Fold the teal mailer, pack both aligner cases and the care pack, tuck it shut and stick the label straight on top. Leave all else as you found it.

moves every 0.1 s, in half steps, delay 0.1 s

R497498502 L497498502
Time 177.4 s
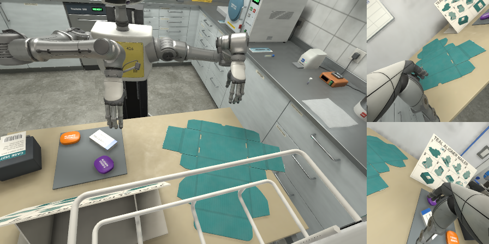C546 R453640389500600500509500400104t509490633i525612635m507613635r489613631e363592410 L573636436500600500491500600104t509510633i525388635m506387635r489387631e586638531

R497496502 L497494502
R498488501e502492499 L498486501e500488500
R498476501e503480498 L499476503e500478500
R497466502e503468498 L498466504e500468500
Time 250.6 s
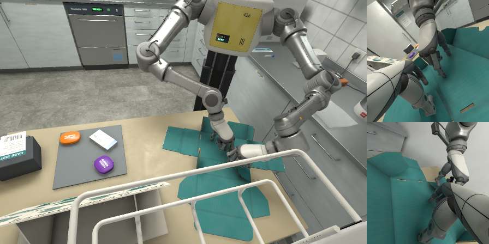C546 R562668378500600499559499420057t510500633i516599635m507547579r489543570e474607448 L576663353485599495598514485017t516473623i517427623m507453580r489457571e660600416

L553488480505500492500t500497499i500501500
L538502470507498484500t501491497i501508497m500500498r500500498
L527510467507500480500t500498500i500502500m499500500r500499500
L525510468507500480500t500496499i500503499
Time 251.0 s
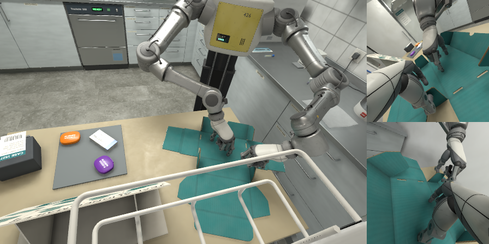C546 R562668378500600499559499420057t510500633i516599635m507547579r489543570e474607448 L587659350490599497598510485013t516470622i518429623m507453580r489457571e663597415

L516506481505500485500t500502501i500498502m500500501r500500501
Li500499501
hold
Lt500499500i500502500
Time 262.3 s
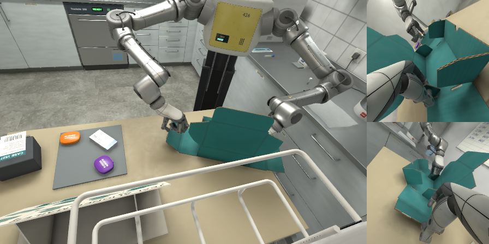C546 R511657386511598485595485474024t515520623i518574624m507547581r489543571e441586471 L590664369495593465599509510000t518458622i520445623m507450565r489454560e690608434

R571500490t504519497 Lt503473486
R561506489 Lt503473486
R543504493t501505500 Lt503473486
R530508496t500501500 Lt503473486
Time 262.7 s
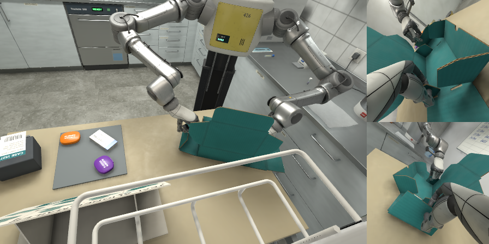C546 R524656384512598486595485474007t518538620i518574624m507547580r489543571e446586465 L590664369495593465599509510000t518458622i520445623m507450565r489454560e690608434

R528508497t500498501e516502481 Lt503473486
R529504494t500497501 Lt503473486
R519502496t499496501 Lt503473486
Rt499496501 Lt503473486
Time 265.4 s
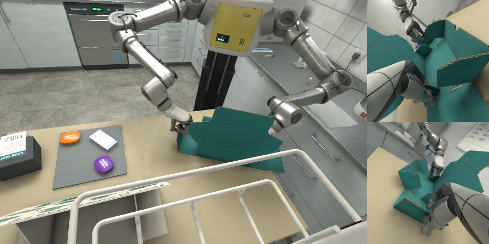C546 R517659386512598486595485472010t516530622i518566624m507546580r489544571e443587468 L590664369495593465599509510000t518458622i520445623m507450565r489454560e690608434

Ri500495500 Lt503473486
Ri500494500 Lt503473486
Ri500494500 Lt503473486
Rt501505499i501496498m500501499r500500499 Lt503473486
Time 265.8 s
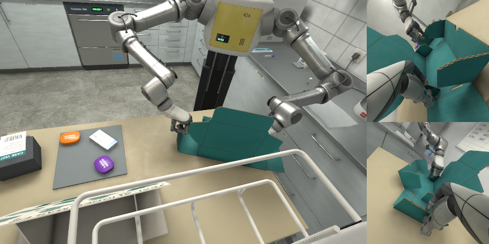C546 R517659386512598486595485472007t516530622i519560624m507546580r489544571e443587468 L590664369495593465599509510000t518458622i520445623m507450565r489454560e690608434

Rt501514496i502489493m500500497r500500497 Lt503473486
Rt502523492i504483487m500500496 Lt503473486
Rt502524490i504481485r500500497 Lt503473486
Rt502520491i504484487m500500497r500500497 Lt503473486
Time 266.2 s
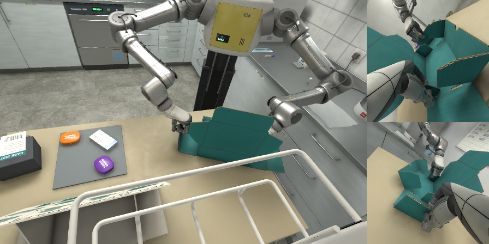C546 R517659386512598486595485472000t518537621i521552620m507547577r489544569e443587468 L590664369495593465599509510000t518458622i520445623m507450565r489454560e690608434

Rt502523490i504480486m500500497r500500497 Lt503473486
Rt502523490m500500497r500500497 Lt503473486
Rt502523490m500500497r500501497 Lt503473486
Rt502524490m500500497r500501497 Lt503473486
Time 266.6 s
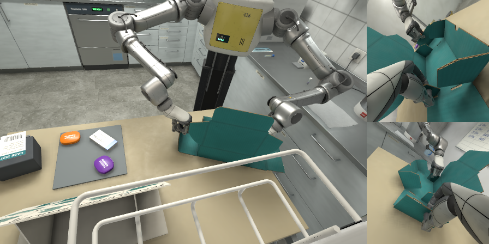C546 R517659386512598486595485472000t518538621i521551621m507547573r489544565e443587468 L590664369495593465599509510000t518458622i520445623m507450565r489454560e690608434

Rt502524489m500500497r500501497 Lt503473486
Rt502524489m500500497r500501497 Lt503473486
Rt502524489m500501497 Lt503473486
R502488499t502524489r500501499 L503538510t503473486
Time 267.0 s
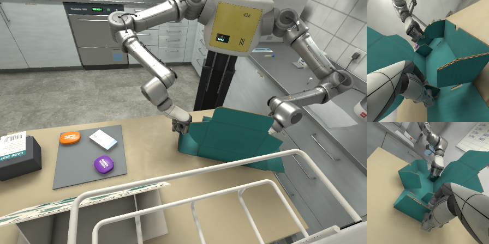C546 R517659386512598486595485472000t518538621i521551621m507547570r489545561e443587468 L590664369495593465599509510000t518458622i520445623m507450565r489454560e690608434

R504474500t502524489r500501499 L503540510t503473486
R512456497t502523489m500501499e500472493 Lt503473486
R523446496t502523489 L503542510504500500500t503473486
R535442493t502523489 Lt503473486
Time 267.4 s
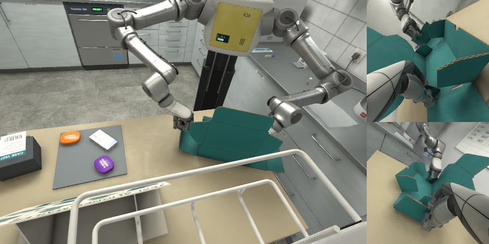C546 R519652386512598486595485472000t518538622i521552621m507548568r489546560e443584468 L590664369495593465599509510000t518458621i520445623m507450565r489454560e690608434

R546444491t502521490i504482486 L503544510t503473486
R533466492500500500500t501510496i502491494 Lt503473486
R503494498t500499500i500499500 Lt503472487
R485510502i500501500 Lt503472487
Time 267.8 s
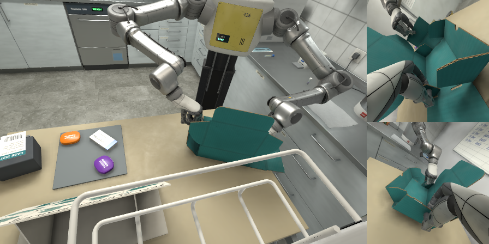C546 R525644385511598486595485471000t518538622i520552622m507549567r489546560e445578465 L590665369495593464599510510000t518458621i520445623m507450565r489454560e690609434

R482510501t500499500 Lt503472487
R487490501i500501500 Lt503472486
R488464500t500499499i500502500 Lt503472486
R476462507505514497500t499495500i499507501m500500502r500499502 Lt503472486
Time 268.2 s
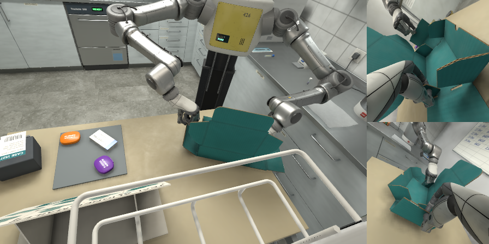C546 R522643385512598486595485472000t517536622i520553622m507549567r489546560e444579466 L589665369495593464599509510000t518458621i520445623m507450565r489454560e690609434

R460482522511534491500t498490500i498514501r500499505e469470542 Lt503472486
R447504532515546486500t498488501i498517501m500498507r500497507 Lt503472486
R444510536514550485500t498488501i498516501m500498509r500498507 Lt503472486
R451518539515550486500t498489503i498513500m500498508r500499506 Lt503472486
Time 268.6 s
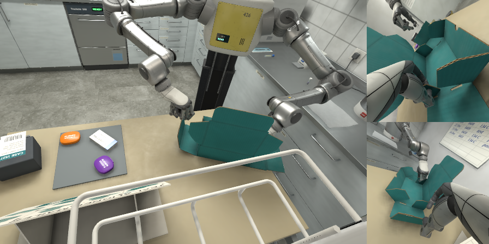C546 R513640390516598490584482448017t516525622i518569623m507547572r489544566e438573475 L589665369495593464599509510000t518458621i520445623m507450565r489454560e690609434

R459522544517550485500t497489506i498511500m500500506r500500504 Lt503472487
R464526545516550484500t497487509i499511504 Lt503472487
R466528544514550485500t497488509i499510507r500500501 Lt503472486
R475536540515548486500t498489505i500511509 Lt503472486
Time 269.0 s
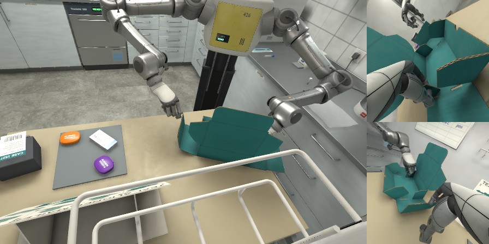C546 R504644399523597494557482420039t512510630i516584626m507547580r489543571e431574489 L589665369495593464599509510000t518458621i520445623m507450565r489454560e690609434

R486544534517550485500t498491502i500508508 Lt503472486
R503550524517550485500t498491500i500511505 Lt503472486
R514552515515550486500t498490500i500511502 Lt503472486
R526552508515550486500t498491499i500511500 Lt503472486
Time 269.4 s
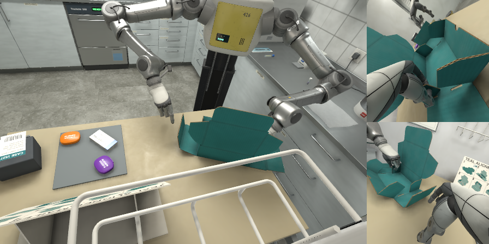C546 R503653406531595496524488404058t510498634i516598635m507547580r489543571e428588500 L589665369495593464599509510000t518458621i520445623m507450565r489454560e690609434

R529550506514552485500t499493499i500510499 Lt503472486
R534546503514552485500i500508499 Lt503472486
R539542500515550486500 Lt503472487
R545534497511538491500 Lt503472486
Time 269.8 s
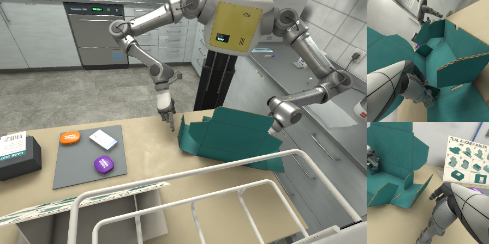C546 R509662407540591493487498401074t509489633i516612634m507547580r489543571e433609504 L589665369495593464599509510000t518458621i520445623m507450565r489454560e690609434

R542526496507520496500e534554479 Lt503472486
R535518496e524530478 Lt503472486
R527512495501502502500e517520482 Lt503472486
R519506496 Lt503472486
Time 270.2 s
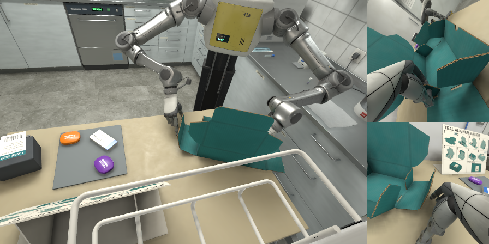C546 R517667407542590491474503403074t509489633i516612634m507547580r489543571e440621501 L589665369495593464599509510000t518458621i520445623m507450565r489454560e690609434

R508502498 Lt503472487
Lt503472486
Lt503472486
Lt503472486
R513498499 Lt503472486
R531494498502500499500 Lt503472486
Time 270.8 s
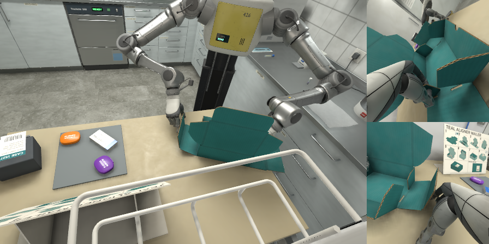C546 R518667407541591491474503404074t509489633i516612634m507547580r489543571e442622499 L589665369495593464599509510000t518458621i520445623m507450565r489454560e690609434

R540486497500502504500 Lt503472486
R538478498497508511500 Lt503472486
R538474501496514516500i501500500 Lt503472487
R540476501495516522500i502499500 Lt503472487
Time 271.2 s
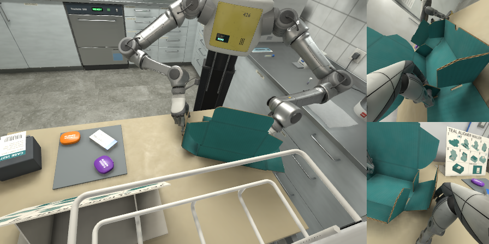C546 R524665406538592489471501404074t509489633i515613634m507547580r489543571e446626495 L589665369495593464599509510000t518458621i520445623m507450565r489454560e690609434

R546476498494518525500i502499501 Lt503472486
R549478496495520526500e570526426 Lt503472486
R551480495496526528500e587526415 Lt503472486
R552484494495534531500i502497501e606528413 Lt503472487
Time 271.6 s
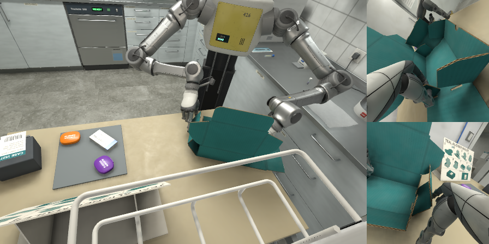C546 R532660406521596481459492409075t509490633i516614633m507547580r489543571e457632483 L589665369495593464599509510000t518458621i520445623m507450565r489454560e690609434

R543486486500530531500 Lt503472487
R527484472507522526500 Lt503472486
R512482462506512522500i501499501 Lt503473486
R508480458501504521500t500502501 Lt503473486
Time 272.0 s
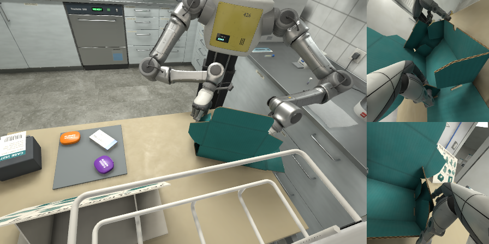C546 R539657403498598479444482419075t508488632i517612634m507547580r489543571e476635468 L590665369495593464599509510000t518458622i520445623m507450565r489454560e690609434

R509482457497494518500 Lt503472486
R512482458494486513500t501505502 Lt503472487
R513488467498480508500e493468476 Lt503472487
R513496476506478506500t501505502i502499500 Lt503472486
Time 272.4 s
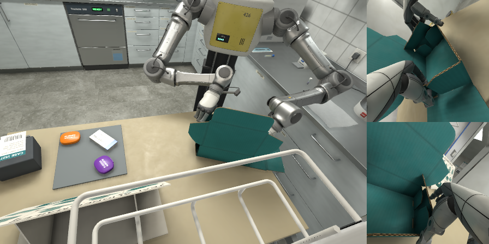C546 R540652395487597477448474418076t508487632i516612634m507547580r489543571e481630460 L589665369495593464599509510000t518458621i520445623m507450565r489454560e690609434

R517502482509476504500 Lt503472486
R521506485509478504500i502498500 Lt503472486
R523508488510480501500t501505501i503496501 Lt503472486
R526508489512482500500i503494502 Lt503472486
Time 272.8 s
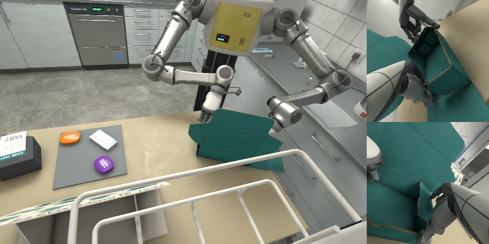C546 R544652391486597479463475411075t509489633i515614633m507547580r489543571e480626456 L589665369495593464599509510000t518458621i520445623m507450565r489454560e690609434

R528514488520484502500t501504501i504491503 Lt503472486
R525518487528486504500i504488504 Lt503472486
R523522488535490504500i504487504e527480472 Lt503472486
R517524490538494505500i503486504 Lt503472486
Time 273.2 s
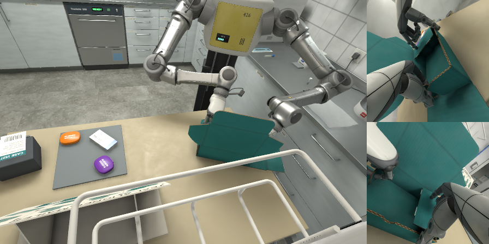C546 R549653390485598489473486405074t509490633i516612634m507547580r489543571e483623453 L590664369495593464599509510000t518458621i520445623m507450565r489454560e690609434

R508524493536498506500 Lt503472487
R501524497530502508500 Lt503472487
R492514498519512496500 Lt503472487
R482500497507524480500t501505501i499497500 Lt503472486
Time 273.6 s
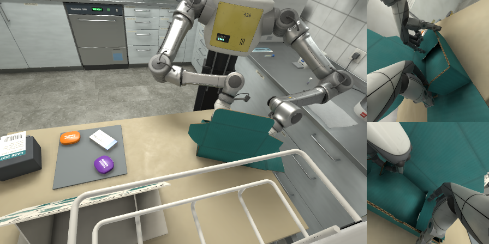C546 R551657390480597512475507403068t509489633i519601637m507547580r489543571e489620448 L590664369495593464599509510000t518458621i520445623m507450565r489454560e690609434

R471494499494532466500i499498500 Lt503472486
R467492503487532459500 Lt503472486
R471500506489524469500i498502500 Lt503472487
R480510505496512486500e477514523 Lt503472487
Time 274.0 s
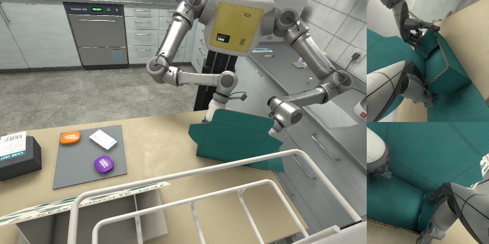C546 R549656390503599512460512409065t509491633i521598637m507547580r489543571e485626454 L590664369495593464599510510000t518458621i520445623m507450565r489454560e690609434

R488512503i494503499 Lt503472486
Ri493504498 Lt503473486
Ri493504498 Lt503472486
Ri493504498 L501544509t503472487
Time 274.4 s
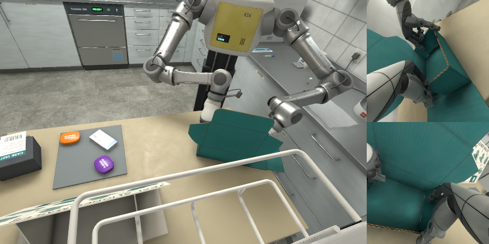C546 R548657391510599509458513410064t509492633i521599637m507547580r489543571e482628457 L590664369494593464599510510000t518458621i520445623m507450565r489454560e690608434

Ri494504499 Lt503472487
Lt503472486
Ri493504499 Lt503472486
Lt503472486
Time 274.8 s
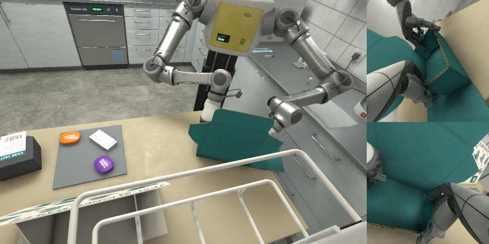C546 R548657391510599509458513410065t509493633i520600637m507547580r489543571e481628457 L590664369495593464599510510000t518458621i520445623m507450565r489454560e690609434

Ri492505498 Lt503472486
Lt503472486
Ri491506497 Lt503472486
Ri490506497 Lt503472486
Ri490506497 Lt503472486
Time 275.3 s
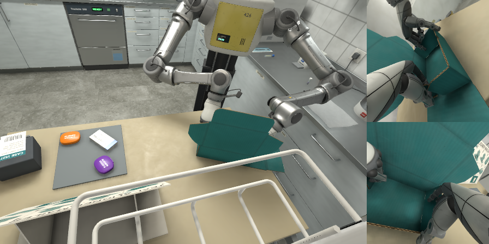C546 R548657391511599509459513410065t509493633i519600637m507547580r489543571e481628457 L590664369494593464599510510000t518458621i520445623m507450565r489454560e690609434

Lt503472486
R487512505i490506498 Lt503472486
R486518511i490505498 Lt503472486
R485524514t500501500 Lt503472486
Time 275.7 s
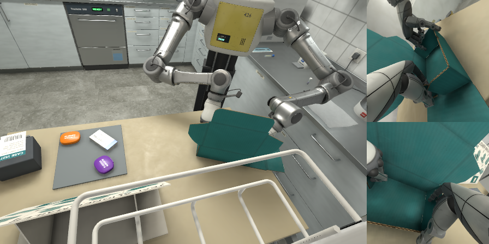C546 R548657391511599509459512410065t509494633i518602637m507547580r489544571e481628457 L590664369494593464599510510000t518458621i520445623m507450565r489454560e690609434

R488528514t499497500 Lt503472486
R488532512t499496500i490504497 Lt503472486
R490536511i490504497r500499500 Lt503472486
R490540511506508506500 Lt503472486
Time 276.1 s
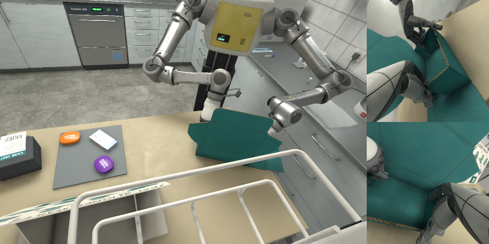C546 R548658392509599508459511409068t509491633i517604636m507547580r489544572e481629458 L590664369494593464599510510000t518458621i520445623m507450565r489454560e690609434

R490540511509508515500 Lt503472486
R492542510510508520500i489502498 L502536503t503472486
R491542508509508523500 L503528501t503472486
R489540509508508521500i490501498m499500500 L502520499t503472486
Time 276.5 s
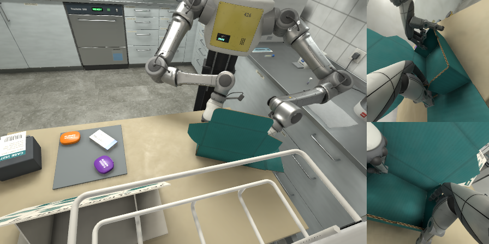C546 R547659393496599509458506410069t509490633i516604636m507547580r489544571e484627455 L590664369495593465599509510000t518458622i520445623m507450565r489454560e690608434

R487538510510508520500 L501510497t503473486
R487538510510508520500m500501500 L499502494t503473486
R487536510508508521500i493500499e520492486 L498494492t503473486
R487532510507508515500i493500499e511492491 L500494496t503473486
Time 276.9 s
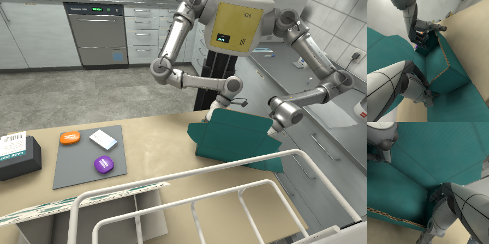C546 R546661393478597513456502410072t508488632i515605636m506547580r490544572e489626451 L590664369495594466599509510000t518458622i520445623m507450566r489454560e690608433

Rt501504501i493499499r499498499 L499496498t503473486i505524482
Rm500499500r499498498 L499496503t503473486
Lt503473485
R488530507t500503501i492498499 Lt503473485i505524481
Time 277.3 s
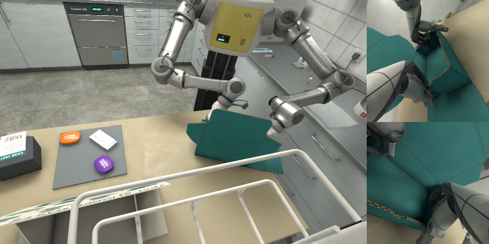C546 R546662393474596512456500410070t509490633i517604636m507547580r490544573e490623449 L590663368495594466599509510000t518457623i520444624m507451567r489454560e690607433

R489532509r499498497 Lt503473485
R489536509i492498500 Lt503473485
R489538509i493497500 Lt503473485
R489540509t501504501 Lt503473485
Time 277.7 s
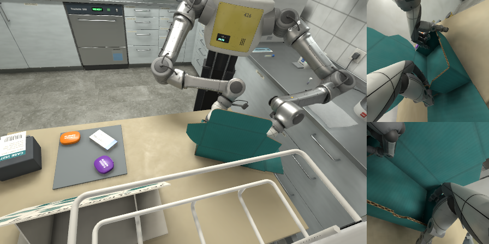C546 R545662393474596512456499410070t509489633i517603637m507547580r490544572e490623449 L590663368495594466599509510000t518457623i520444624m507451567r489454560e690606433

R489544509t501505501 Lt503473485
Rt501505501i493499499r498498497 Lt503473485
Rt501505501i492500499 Lt503473485
Rt500503500 Lt503473485
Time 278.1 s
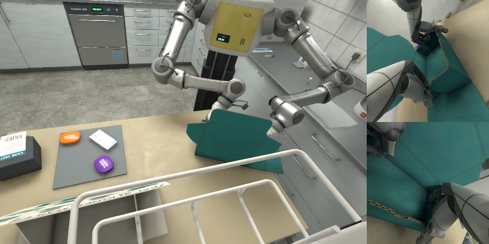C546 R545662393473596511456498410067t509492633i517602637m507547580r490543572e491623449 L590663368495594466599509510000t518457623i520444624m507451567r489454560e690606433

Lt503473485
Ri491502498r498498496 Lt503473485
Ri491503497 Lt503473485
R492542510i491504497 Lt503473485
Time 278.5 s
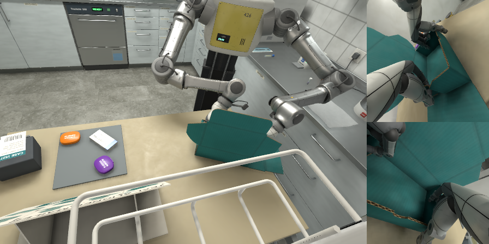C546 R545662393473596511456498410064t509494633i517602637m507547580r489543572e491623449 L590663368495594466599509510000t518457623i520444624m507451567r489454560e690607433

R495542510i491505497 Lt503473485
R496542509 Lt503473485
Ri490504498 Lt503473485
Lt503474486
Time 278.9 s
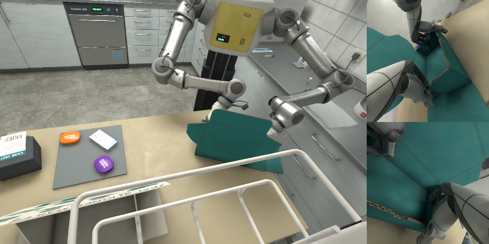C546 R545662393473596511455498411065t509494633i517602636m507547580r489543572e491623449 L590663368495594466599509510000t518457623i520444624m507451567r489454560e690607433

Lt503474486
Lt503474486
Lt503474485
R495534510i490505497 Lt503474485
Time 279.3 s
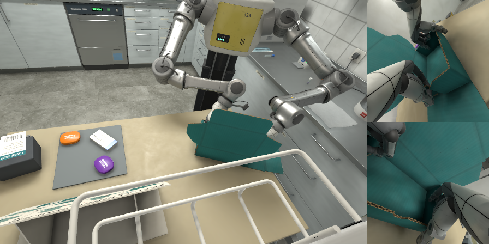C546 R545662393473596512455498411064t509494633i517602637m507547580r489543572e491623449 L590663368495594466599509510000t518457623i520444624m507451567r489454560e690607433

R495524510e497502502 Lt503474485
R493522509i490505496 Lt503474486
R493522509i490505497 Lt503474486
Lt503474486
